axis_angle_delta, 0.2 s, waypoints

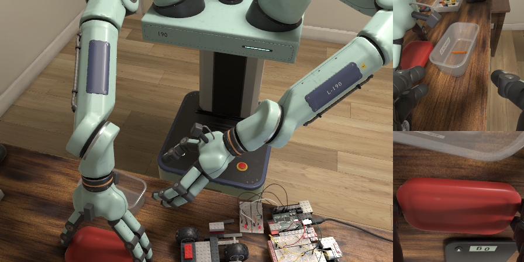R 876 -82 23, 33 5 -94, 0 100 5, 152, tips 0 -96 174, 15 95 175, -15 94 176. L 699 7 91, 26 -77 -59, -96 -25 -10, 99, tips 0 62 176, 15 -60 178, -15 -60 178. Camera 1178 216 800, -66 -19 -73, -27 96 -1

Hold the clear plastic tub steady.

right position: -0.2 -0.1 1.8; rotation: 0.21 0.11 -0.97 0.2; gripper: 15.2; thumb: 0.0 2.0 0.7; index: 0.0 -1.6 0.6; middle: 0.0 -1.4 0.5
left position: 0.0 0.0 0.0; gripper: 10.0; thumb: 0.0 0.0 0.0; index: 0.0 0.0 0.0; middle: 0.0 0.0 0.0
